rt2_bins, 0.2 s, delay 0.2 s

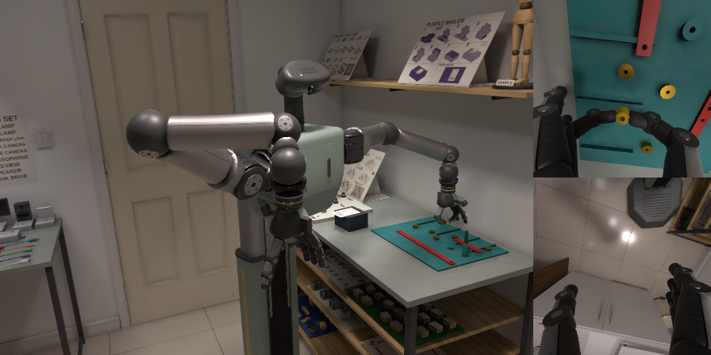R 378 -346 351, 0 -1 -100, 0 100 -1, 126, tips 0 -75 145, 23 74 147, 0 74 147, -23 74 147. L 184 782 61, 1 3 -100, -33 -94 -4, 11, tips 0 16 128, 23 -83 143, 0 -13 130, -23 -82 144. Base. Camera 996 -933 800, -73 63 -27, 66 75 -5

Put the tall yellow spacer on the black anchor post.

0 128 128 128 128 128 128 0 128 128 128 128 128 128 128 128 128 128 128 128 122 111 133 128 128 128 255 128 127 128 128 128 128 128 129 127 128 129 128 128 128 128
